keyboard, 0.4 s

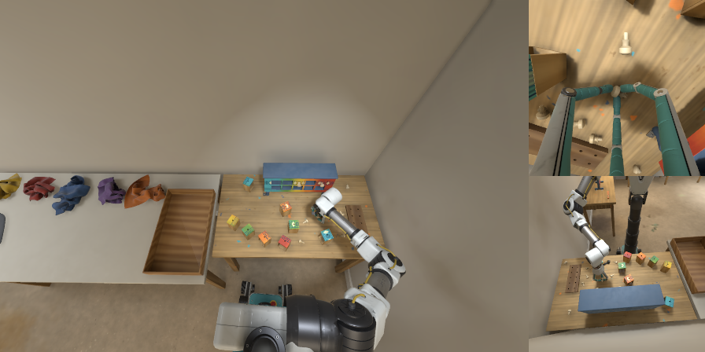R 328 1216 493, -1 100 6, 0 -6 100, 14, tips 0 -14 199, 11 6 199, -11 6 199. Base. Camera 2041, 0 84 55, 100 0 0

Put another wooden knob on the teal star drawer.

> d4 r64 s26 e20 j12 x14
